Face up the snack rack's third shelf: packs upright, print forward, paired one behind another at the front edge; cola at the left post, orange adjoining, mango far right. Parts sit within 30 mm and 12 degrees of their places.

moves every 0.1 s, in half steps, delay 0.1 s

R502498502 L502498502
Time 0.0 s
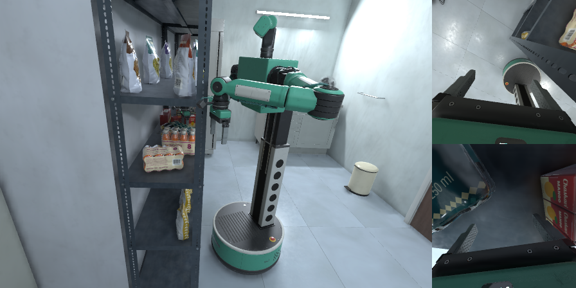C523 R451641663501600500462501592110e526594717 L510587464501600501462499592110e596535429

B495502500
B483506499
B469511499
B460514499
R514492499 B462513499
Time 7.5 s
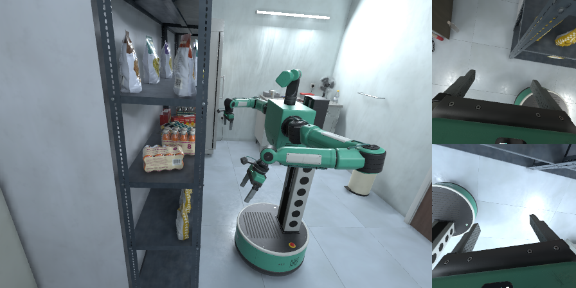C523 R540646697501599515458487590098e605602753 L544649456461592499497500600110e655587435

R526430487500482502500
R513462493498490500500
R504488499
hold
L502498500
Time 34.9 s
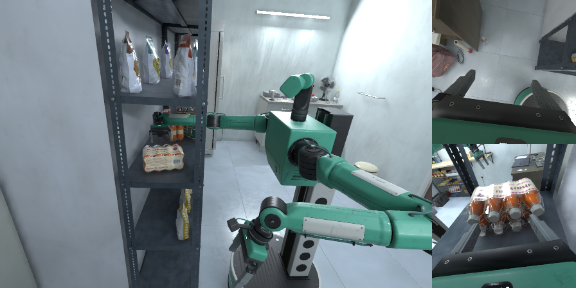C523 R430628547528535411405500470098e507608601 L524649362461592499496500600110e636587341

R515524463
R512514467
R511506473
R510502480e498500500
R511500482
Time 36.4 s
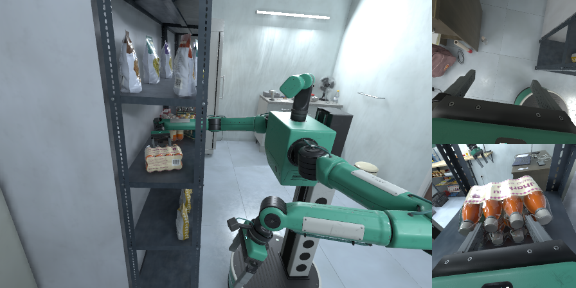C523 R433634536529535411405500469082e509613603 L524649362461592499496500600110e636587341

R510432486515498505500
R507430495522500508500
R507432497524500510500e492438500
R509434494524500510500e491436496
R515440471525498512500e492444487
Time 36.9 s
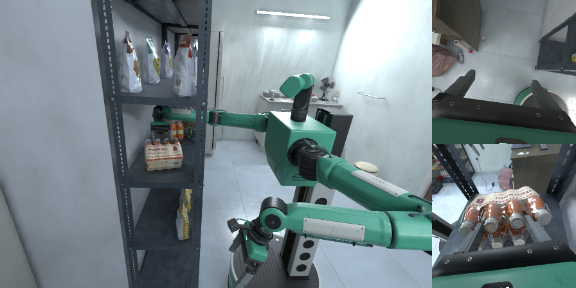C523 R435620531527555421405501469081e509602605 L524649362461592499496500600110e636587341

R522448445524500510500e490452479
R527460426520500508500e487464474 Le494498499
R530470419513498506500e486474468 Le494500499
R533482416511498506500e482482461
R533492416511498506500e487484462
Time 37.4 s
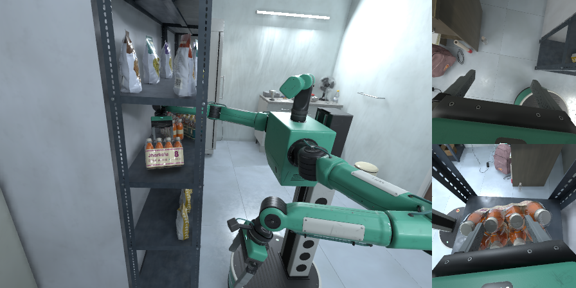C523 R441613513522572434405501470080e506591601 L524649362461592499496500600110e636587342

R531500425509498506500e487486462
R527504436509498504500e486488460
R522502453507498503500e492492469
R516506468503498504517e494496479
R509500484
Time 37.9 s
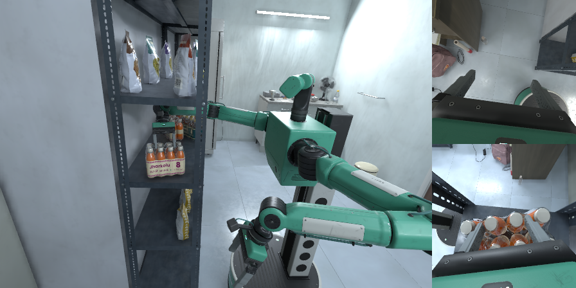C523 R447616495519580443405500468081e503587592 L524650362461592499496500600110e636587342

R504502499
R501504504500502498500
hold
R502500502500500500500
hold
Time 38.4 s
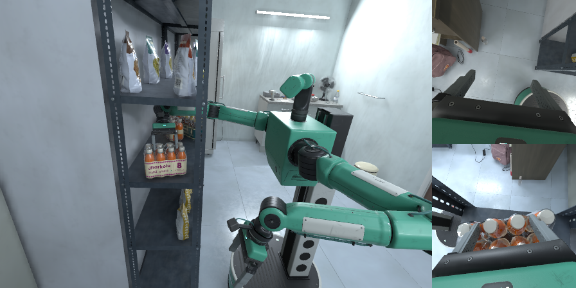C523 R448617494519580443405500469097e503587590 L524650362461592499496500600110e636587341

hold
hold
R502488502489500496500
R502478500478500492514
R504472499472502493500
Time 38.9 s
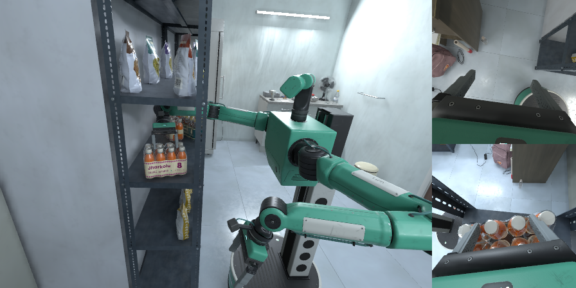C523 R448615493521576439405500469097e503588591 L524650362461592499496500600110e636587341

R506470499473508497500
R509474504483518505500
R510482510496526513500e522488553
R510486512501532516500e524476554
R510488512501532514500e526474550
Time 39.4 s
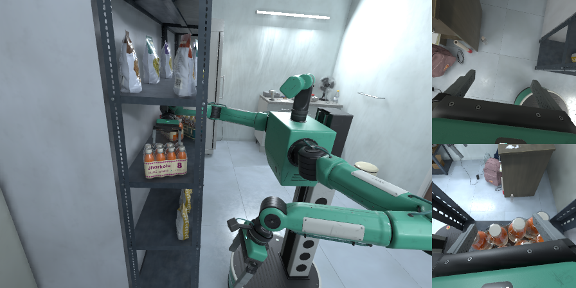C523 R449609494507567426402492484110e507591601 L524649362461592499496500600110e636587341

R508490513501532514500e525476544
R507492513500534512500e523476538
R507492513498534511500
R509496515498534509500
R508496513497534507500
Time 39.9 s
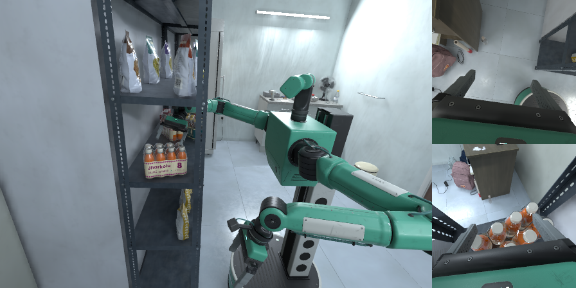C523 R451608497475566429403481516110e514584613 L524649362461592499496500600110e636587341

R507498513495534505500
R507500513494534503500e515470514
R507500513494536501500
R507500513494536499500
R507502513491534498500
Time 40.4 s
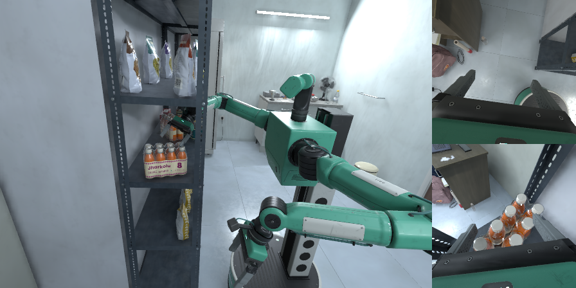C523 R452608500451562439415479548110e518576618 L524649362461592499496500600110e636587341

R505502513489534494500
R507504513488534492500
R508502511490534490500e494496491
R508500511491532485500e494492489
R510500510491530483500e494494489
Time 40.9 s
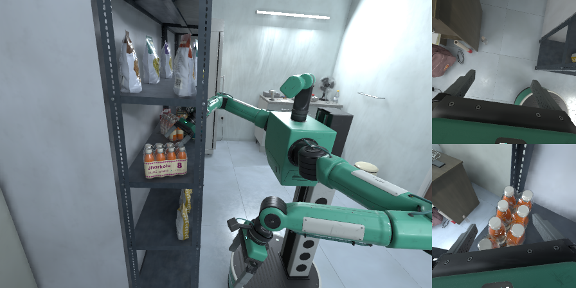C523 R454609503437561452434490574110e518575618 L524649362461592499496500600110e636587341

R510500512490528481500e494496491
R510496512490526481500e494496491
R510496510493520483500e497494493
R507498507496512491500e497496493
Re497500494
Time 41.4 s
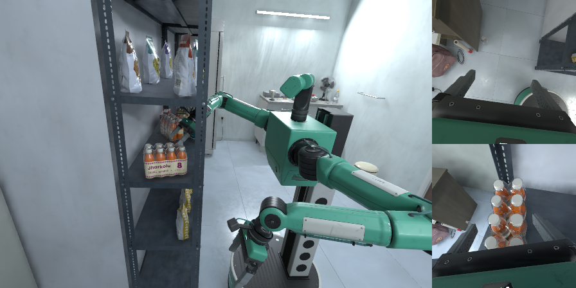C523 R456609505438568462452506588110e517574616 L524650362461592499496500600110e636587341

hold
hold
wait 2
R489518496504502489500
R475538488508504478500
R469544485511506472500
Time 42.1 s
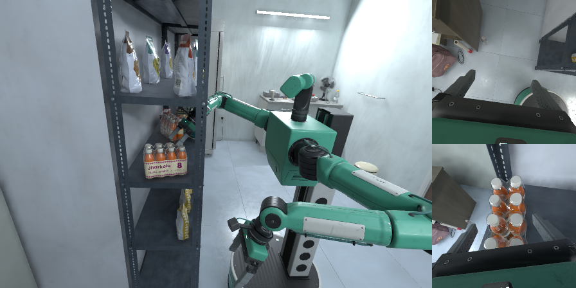C523 R454612504441572464454506589110e516574614 L525649362461592499496500600110e636587341

R471540487513506469500
R476532490516506468500e472490438
R483524495517508470500
R489518498515508471500
R494520499515508469500
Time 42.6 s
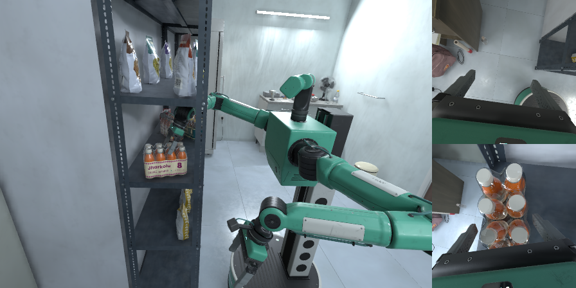C523 R447621501463590479462506592110e508573599 L524649362461592499496500600110e636587341

R496518503516508468500
R501514504516506468500
R505508503517504470500
R509506502517504472500
R509514502512504477500
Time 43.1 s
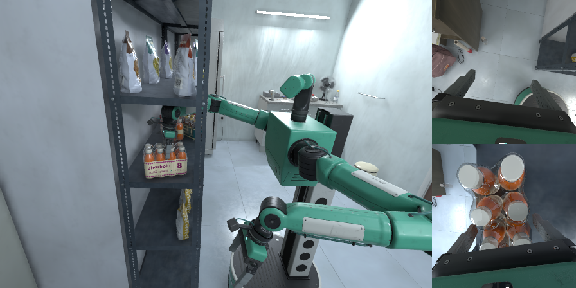C523 R446625501491599495469502595110e503573584 L524649362461592499496500600110e636587341

R505524503508502486500e493508471
R503526504
R503522504
R503514504500500500500
hold
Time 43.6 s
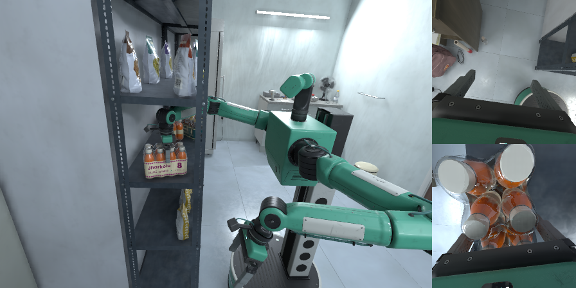C523 R447632501500600500470500595110e501575577 L524649362461592499496500600110e636587341

hold
R502498502500500500468
hold
hold
hold
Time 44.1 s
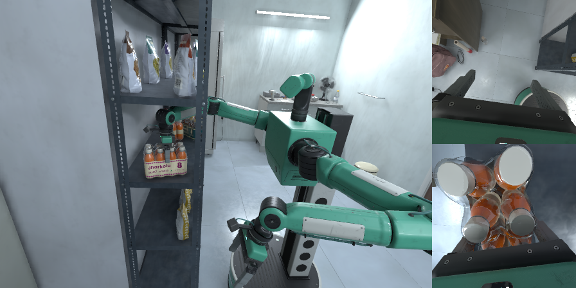C523 R447632501500600500470500595095e501576577 L524649362461592499496500600110e636587341

R506496501500500500490
R506488501500500500490
R506480501500500500490
R506472501
R507468503500500500490
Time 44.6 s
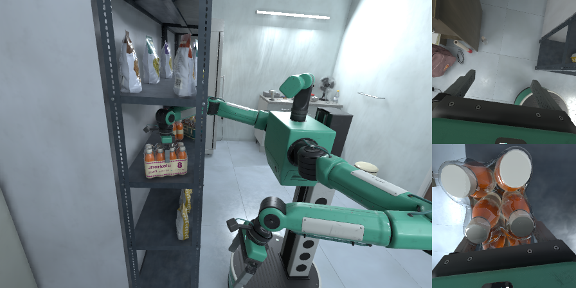C523 R447632501501600500470500595091e501576577 L524650362462592499496500600110e636587341

R505468503498500500490
R502474502498500502490
R502466502
hold
hold
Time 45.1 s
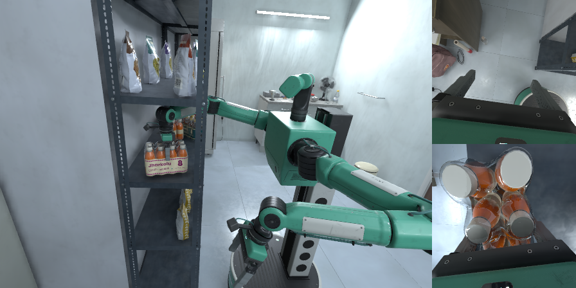C523 R447628501501600500470500595090e501575577 L524649362461592499496500600110e636587342

R503484526500488500500
R499484551500476500500
R499484569500470502500e511502549
R501484573500466502500e513500550
R501482573500466500500e513502548
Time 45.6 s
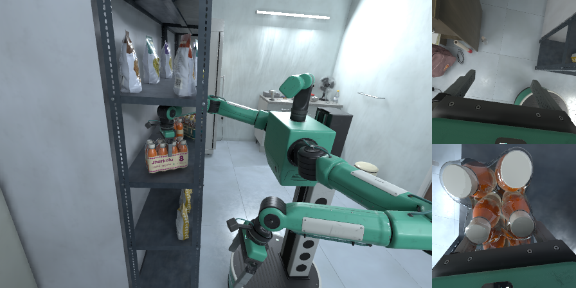C523 R446628512500600500452500588090e503575585 L524649362462592499496500600110e636587342

R501482571500466500500e515502548
R501484573500466500500e517500548
R501484573500466500500e516500544
R501482573500466500500e519504545
R501484573500464502500e521502545
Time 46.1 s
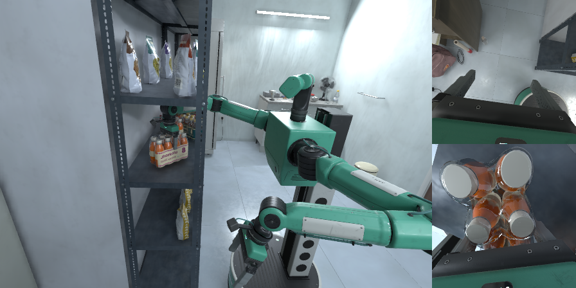C523 R446628532501600500425501566090e508576600 L524649362461592499496500600110e636587342

R503484573500466502500e520504543
R503484571500466500500e522502541
R503484573500466500500e521502539
R503484573500466500500e523504538
R505482570500466500500e523502534
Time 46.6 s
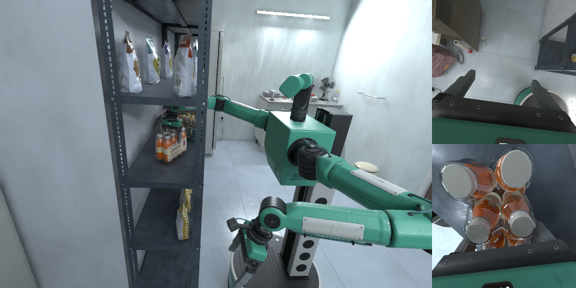C523 R445628552501600500407500536090e514578613 L524649362461592499496500600110e636587342

R505482570500466500500e522500532
R505484570500466502500e525502534
R504484566500468502500e522500529
R504490554500474500500e516504521
R505494536500482500500e511506514
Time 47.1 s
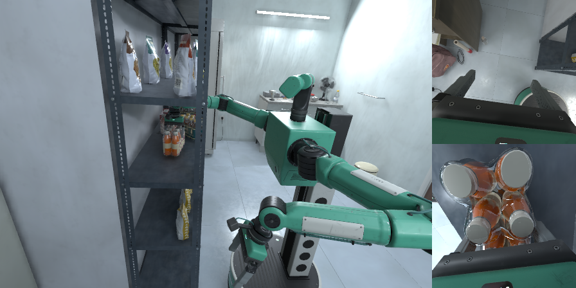C523 R446628571500600500400500503090e521580623 L524649362461592499496500600110e636587342

R505502517e503506506
R505520503500496500520e498506498
R504512499
hold
R502506502
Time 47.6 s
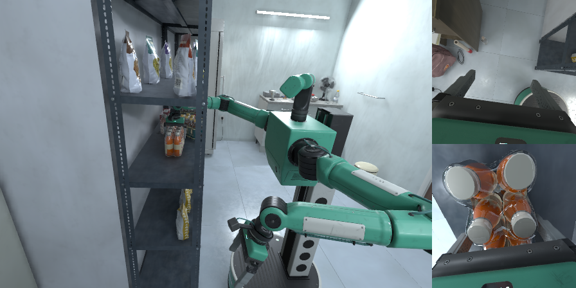C523 R446631574500600500400500496110e523581626 L525649362461592499496500600110e636587342

hold
hold
hold
hold
R502482502
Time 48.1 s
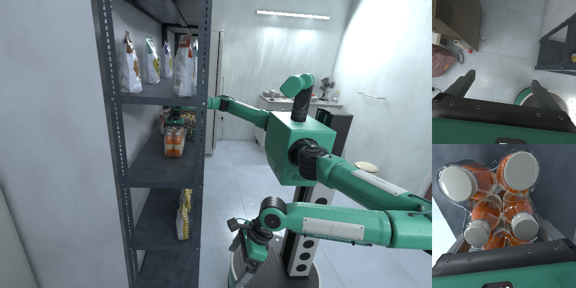C523 R446632574500600500400500496110e523582626 L524649362461592499496500600110e636587341

R502466502498500502500
R502458500494500513500
R500458498490498524500
R502464500487496531500
R505474503488494533500
